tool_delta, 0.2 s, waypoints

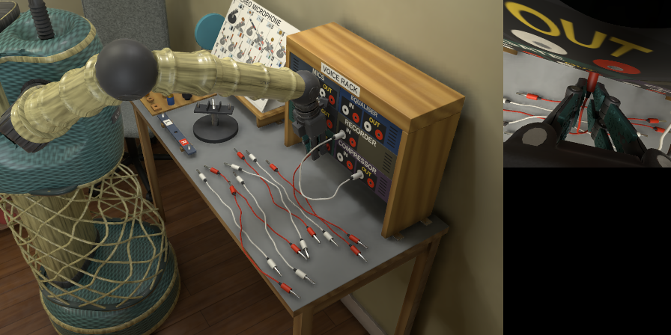R 162 886 1122, 22 97 13, 51 0 -86, 13. Camera 1827, -2 65 76, 100 3 0

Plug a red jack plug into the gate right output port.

R502499501500501500510
